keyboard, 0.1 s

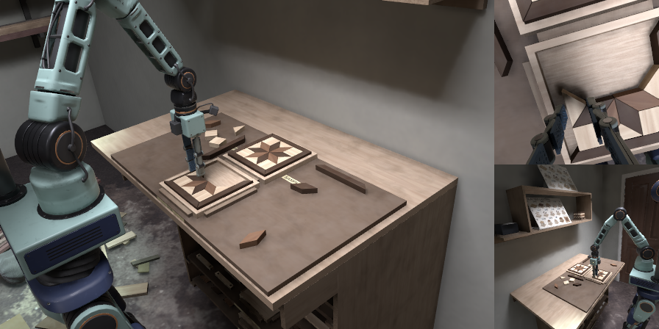R -220 672 1171, 0 100 -1, 60 -1 -80, 34. Base. Camera 736, -5 50 86, 100 10 0

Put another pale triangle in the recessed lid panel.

> z11
